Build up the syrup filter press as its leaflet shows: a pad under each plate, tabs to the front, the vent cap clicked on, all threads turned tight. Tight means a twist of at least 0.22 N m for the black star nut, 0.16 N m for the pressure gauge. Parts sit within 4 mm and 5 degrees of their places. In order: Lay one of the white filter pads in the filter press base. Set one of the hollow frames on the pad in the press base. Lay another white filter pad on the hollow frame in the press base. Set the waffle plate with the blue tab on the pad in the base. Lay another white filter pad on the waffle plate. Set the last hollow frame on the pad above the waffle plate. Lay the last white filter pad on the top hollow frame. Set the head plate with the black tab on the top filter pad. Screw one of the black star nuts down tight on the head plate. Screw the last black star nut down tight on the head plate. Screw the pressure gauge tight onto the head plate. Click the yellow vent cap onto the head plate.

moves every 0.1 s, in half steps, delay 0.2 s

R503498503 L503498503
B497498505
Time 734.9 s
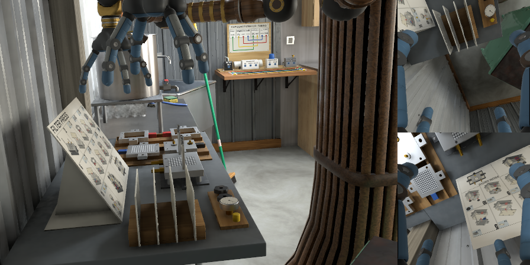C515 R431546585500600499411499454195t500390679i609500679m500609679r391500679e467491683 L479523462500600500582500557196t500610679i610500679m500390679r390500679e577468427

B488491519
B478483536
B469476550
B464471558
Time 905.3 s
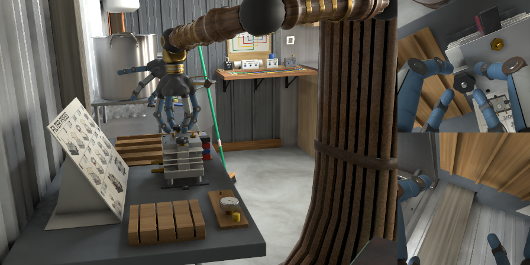C515 R439572670436577500474478406149t500415679i646500657m500585679r354500657e525510766 L479584591500600500558500419059t500539679i538500679m500461679r461500679e540496507

L503500500501408501500e500504500
L503500500501408501500
L503496497500408500500
L504496499501410499500e499508504
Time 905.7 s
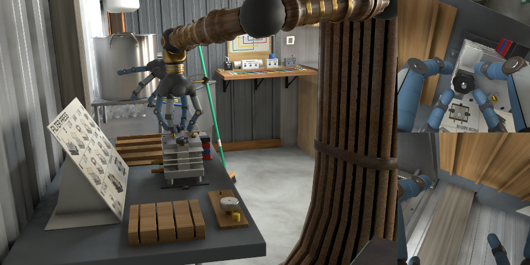C515 R439572670436577500474478406149t500415679i646500657m500585679r354500657e525511766 L479584591500600500597500477059t500539679i538500679m500461679r461500679e540497507

L503500500501410499500
L503500500500408500500e499508504
L504500499500408500500
L504498499500408500500e499510504
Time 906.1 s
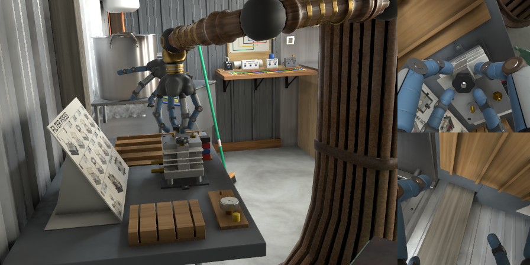C515 R439572670436577500474478406149t500415679i646500657m500585679r354500657e525510766 L479583591500600500589499546059t500539679i538500679m500461679r461500679e540499507

L503498500500408500500
L501496499499408501500t500497500i497500500m500503500r504500500e499508504
L503498497500408500500t500492500i492500500m500509500r510500500
L503498500500416500500t500489500i489500500m500512500r513500500e500510503
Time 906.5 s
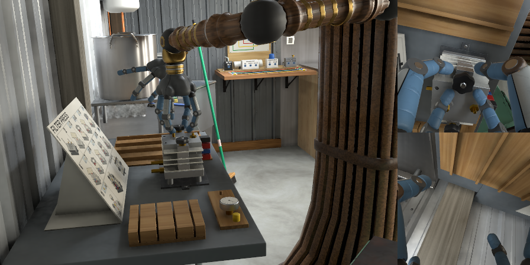C515 R439572670436577500474478406149t500415679i646500657m500585679r354500657e526510766 L479584591500600500536499593059t500539679i538500679m500461679r461500679e540502507

L504500499500448500500i492500500m500508500r504500499
Lt500493497i489500496m500511496r511500495
Lt500499500i498500500m500502500r503500500
L503498500t500496498i494500497m500506497r506500498
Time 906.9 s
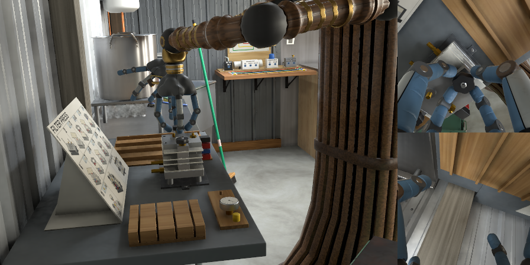C515 R439572670436577500474478406149t500415679i646500657m500585679r354500657e525510766 L479584591500600500479500598039t500529679i529500679m500471679r471500679e541503507

Lt500489495i484500492m500516492r515500493
L503498500500516500500t500482490i473500485m500526485r525500485
L503498500500534500500t500482491i473500485m500527485r525500485
L503496500500558503500e496490504
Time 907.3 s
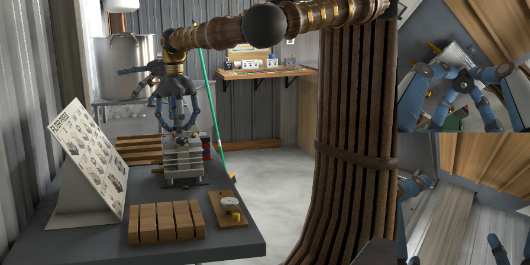C515 R439572670436577500474478406149t500415679i646500657m500585679r354500657e526510766 L479584591500600500480500598033t500526678i527500678m500474678r474500678e541503507

L503496500500580503500t500481490i471500483m500529483r528500483
L503496500500590500500t500479488i468500480m500533480r532500480e497490503
L503496500500592500500t500476486i464500477m500536477r535501477
L503496500500592500500e497488503
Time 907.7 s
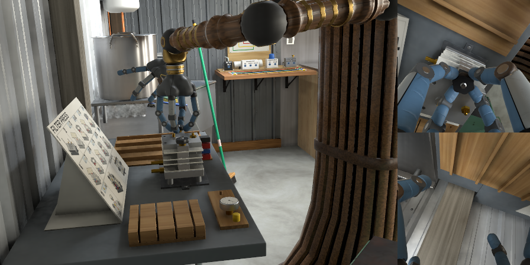C515 R439572670436577500474478406149t500415679i646500657m500585679r354500657e526510766 L479584591500600500530500595032t500525677i526500677m500474677r475500677e541502507

L503496500500590500500i465500477
L503496500500590500500e497490503
L503494500500590500500
L503494500500592500500e496496507
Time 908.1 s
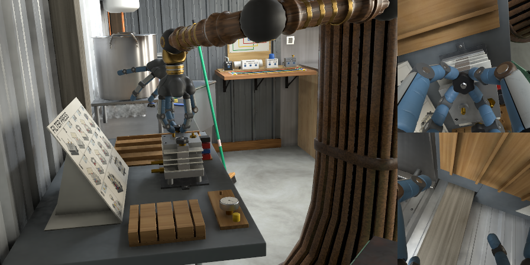C515 R439572670436577500474478406149t500415679i646500657m500585679r354500657e526510766 L479584591500600500585500553031t500525677i526500677m500474677r475500677e540500507

L503496500501592501500
L503496500501590501500e499490501
L503494500500590500500
L503494500500590500500
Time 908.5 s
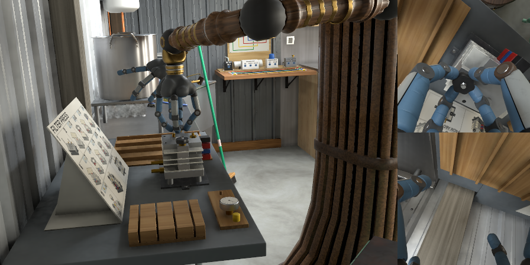C515 R439572670436577500474478406149t500415679i646500657m500585679r354500657e526510766 L479584591500600501599500485031t500525677i526500677m500474677r475500677e540499507

L504494501501590501500e499492501
L504494501501592501500
L504494501500592500500
L504494501500590500500e496496507
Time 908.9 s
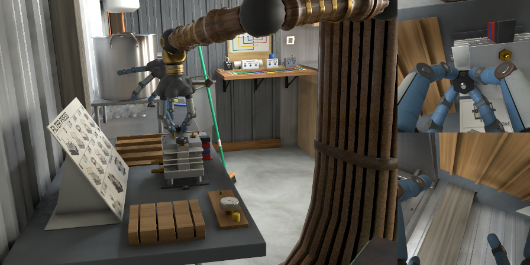C515 R439572670436577500474478406149t500415679i646500657m500585679r354500657e526510766 L479584591500600501566500425031t500525677i526500677m500474677r475500677e540497507

L504494501501590501500
L506494500501592501500e499494501
L506494500500592500500
L504494501500590500500e494494509
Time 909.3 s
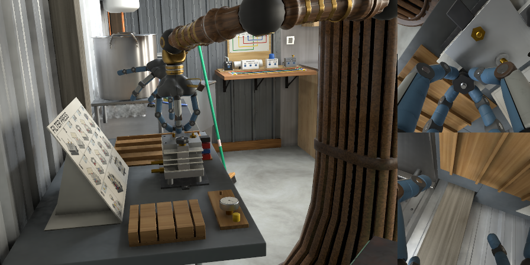C515 R439572670436577500474478406149t500415679i646500657m500585679r354500657e526510766 L479584591500600501502501400031t500525677i526500677m500475677r475500677e540496507

L503494500500590500500
L504494499501590501500e499494501
L504494499501590501500
L504494499500592500500
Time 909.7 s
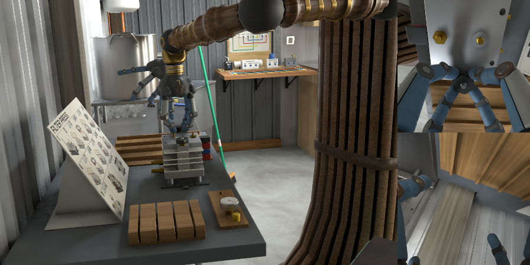C515 R439572670436577500474478406149t500415679i646500657m500585679r354500657e526510766 L478584591500600500436500423031t500525677i526500677m500475677r475500677e539495508

L504494499500592500500e496500507
L504494499500590500500
L504494499501590501500e496496507
L504494499501590501500
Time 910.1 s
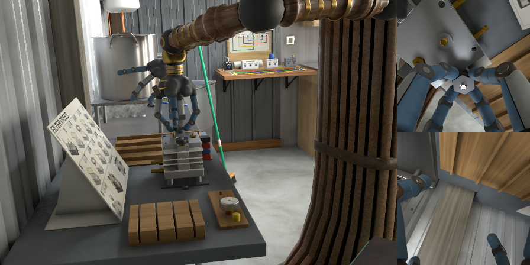C515 R439572670436577500474478406149t500415679i646500657m500585679r354500657e526510766 L479584591500600500401500483031t500525677i526500677m500474678r475500677e539494508

L504494499500590500500e496496504
L504494499500590500500
L503494500500570500500t500487493i481500490m500519490r519500490e496498507
Lt500499500i499500500m500501500r501500500
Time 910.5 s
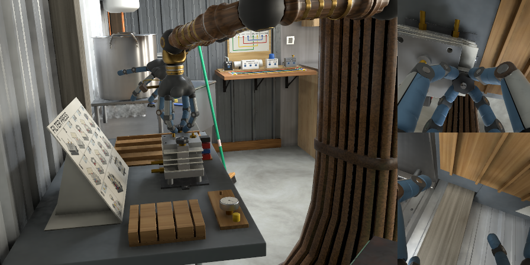C515 R439572670436577500474478406149t500415679i646500657m500585679r354500657e526510766 L479584591500600500414500550031t500525677i526500677m500475677r475500677e539493508

L504494499500502500500t500501500i501500500m500499500r499500500
L504496499500492500500t500502500i501500500m500499500r499500500
L503500500500472500500t500501499i501500499m500499499r499500499
L503500500500438500500t500502499i502500499m500498499r498500499e497504506
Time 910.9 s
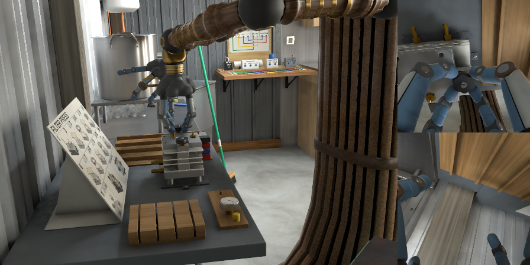C515 R439572670436577500474478406149t500415679i646500657m500585679r354500657e526510766 L479584591500600500426500567036t500528678i528501679m501472679r473500678e539492508

L504498499500414500500t500509500i509499500m499490500r491500500
L504498499500408500500t500509501i510499500m499489500r490500501e500504500
L504500499500408500500t500507501i508500501m499492501
L501498499499408501500t500503501r495500501e496508507
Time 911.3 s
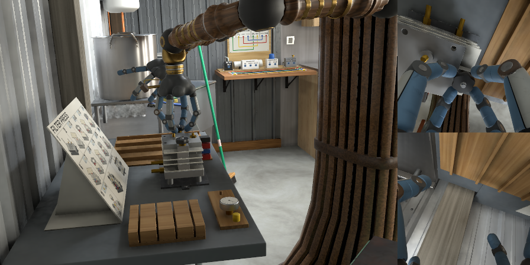C515 R439572670436577500474478406149t500415679i646500657m500585679r354500657e526510766 L479584591501600501403500523047t500533678i533500678m500467678r468500677e539493508

L503498500500408500500i501500501m500499501e496504507
L503498500500408500500
L504498499500408500500t500501500e497508506
L504498499500408500500
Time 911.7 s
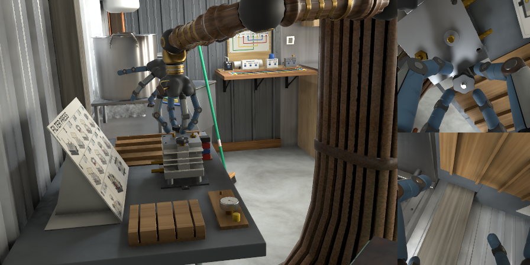C515 R439572670436577500474478406149t500415679i646500657m500585679r354500657e526510766 L479584591500600500412500453057t500538679i539500679m500461679r462500678e539494508

L503498500500408500500e496506507
L503498500500408500500
L503496500500408500500e497504506
L503498497500408500500
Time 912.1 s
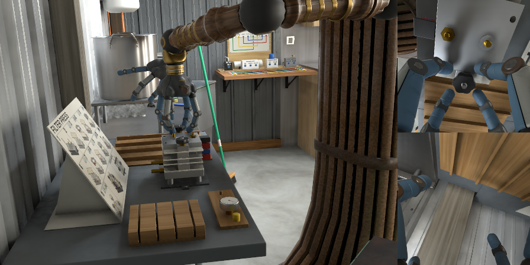C515 R439572670436577500474478406149t500415679i646500657m500585679r354500657e526510766 L479584591500600500464500407058t500539679i539500679m500461679r462500679e540495507

L503500497500408500500e497506506
L503500500500408500500
L503498500500410500500e496506507
L503498500500410500500
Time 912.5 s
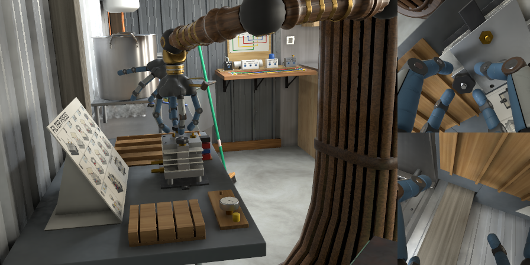C515 R439572670436577500474478406149t500415679i646500657m500585679r354500657e526510766 L479584591500600500535500406058t500539679i539500679m500461679r462500679e540496507

L503498500500408500500e500504500
L504498499500408500500
L504498499500408500500e499510504
L503498500501408501500
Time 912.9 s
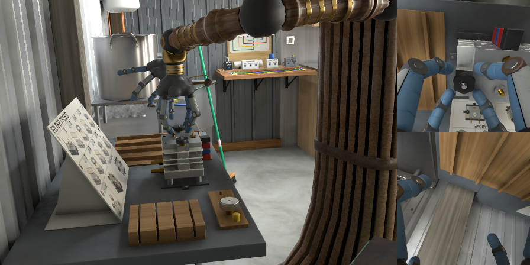C515 R439572670436577500474478406149t500415679i646500657m500585679r354500657e526511766 L479584591500600500588500452058t500539679i539500679m500461679r462500679e540497507

L503498500501408501500e499510504
L504498499500408500500
L503498497500408500500e497508506
L503500500500408500500e497508506
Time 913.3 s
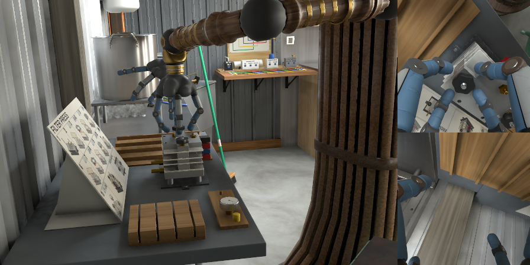C515 R439572670436577500474478406149t500415679i646500657m500585679r354500657e526510766 L479584591500600500598500521058t500539679i539500679m500461679r462500679e540499507

L503498500500408500500e497508506
L504498499500410500500
L503498497501410501500e500512503
L504498499501408501500t500497500i496500500m500504500r503500500
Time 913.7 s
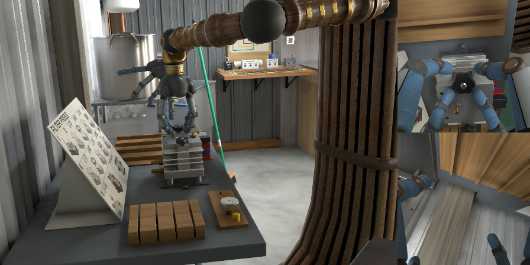C515 R439572670436577500474478406149t500415679i646500657m500585679r354500657e526510766 L479584591500600500560500580058t500539679i539500679m500461679r462500679e540501507

L503498500500408500500t500491500i491500500m500509500r508500500e499508504
L503500500500414500500t500488500i488500500m500512500r511500500
L503498500500448500500t500494500i495500499m500505499r505500500
L504498499500484500500t500493497i488500495m500512495r511500496
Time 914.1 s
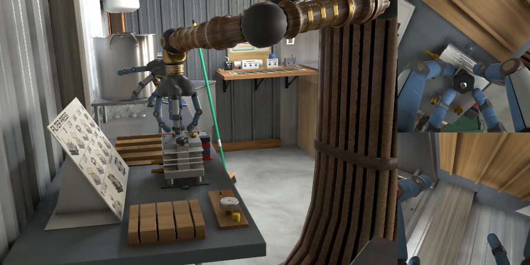C515 R439572670436577500474478406149t500415679i646500657m500585679r354500657e526510766 L479584591500600500493500600048t500533679i534500679m500466679r466500679e541503507

Lt500484492i475500487m500525487r524500488
Lt500477487i466500480m500534480r533500480
L503496500500504500500t500475485i463500476m500537476r535500477
L503496500500516500500t500481489i470499483m500529483r527500484
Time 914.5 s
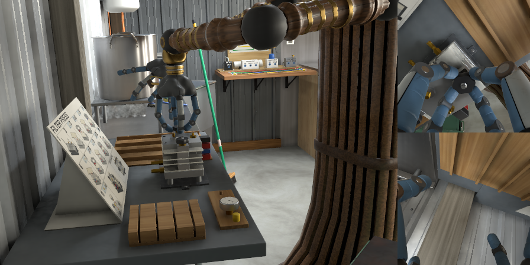C515 R439572670436577500474478406149t500415679i646500657m500585679r354500657e526510766 L479584591500600500478500598033t500526677i527500677m500474677r474500677e541504507

L503496500500532500500t500484491i474499486m500525486r523500487e496490504
L503496500501558501500
L503496500501582501500t500481489i471500482m500529483r527501484e497490503
L503496500500590500500t500479488i467500479m500533480r531501481
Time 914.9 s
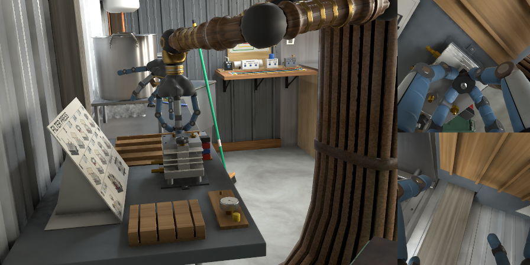C515 R439572670436577500474478406149t500415679i646500657m500585679r354500657e526510766 L479584591500600500497500600032t500526677i526500677m500474677r474500677e541503507

L503496500500590500500t500476486i464500476m500536477r534500478e496488504
L503496500500590500500
L503496500500592500500
L503496500500592500500e496492507
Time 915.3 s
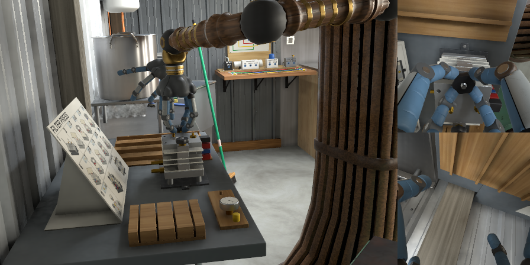C515 R439572670436577500474478406149t500415679i646500657m500585679r354500657e526510766 L479584591500600500561500579032t500526677i526501677m500475677r474500677e540501507

L503496500501590501500
L503496500501590501500e497490503
L503494500500590500500
L503494500500590500500e494496509
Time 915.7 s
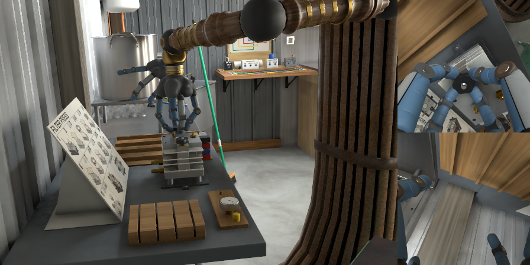C515 R439572670436577500474478406149t500415679i646500657m500585679r354500657e526510766 L479584591500600501598500520032t500526677i526501677m500475677r474500677e540499507

L503496500500592500500
L504494501501592501500e497490503
L506494500501590501500
L503494500499590501500
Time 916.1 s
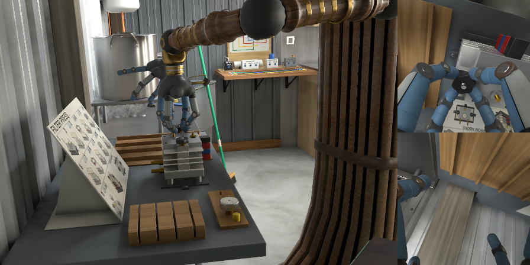C515 R439572670436577500474478406149t500415679i646500657m500585679r354500657e526510766 L479584591500600500588500452032t500526677i526501677m500475677r474500677e540498507

L503494500499590501500e494494509
L503494500500590500500
L503494500500592500500e496494507
L504494499500592500500
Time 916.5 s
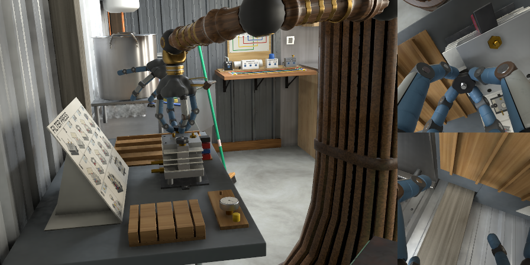C515 R439572670436577500474478406149t500415679i646500657m500585679r354500657e526510766 L479584591500600500536500407032t500526677i526501677m500475677r474500677e540496507

L504494499501590501500i464498476r533501479e497492503
L504494499501590501500
L503494500500590500500e496496507
L503494500500590500500
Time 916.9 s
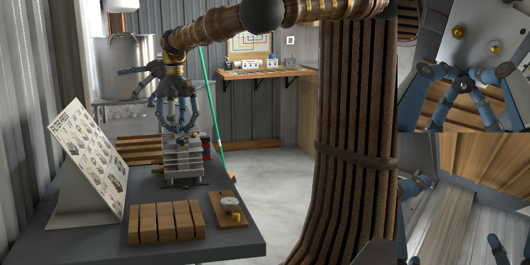C515 R439572670436577500474478406149t500415679i646500657m500585679r354500657e526510766 L479584591500600501467500406032t500526677i526500677m500475677r474500677e540495507

L503494500501592501500e496498507
L504494499501592501500
L503494500499590501500e496494504
L503494500499590501500
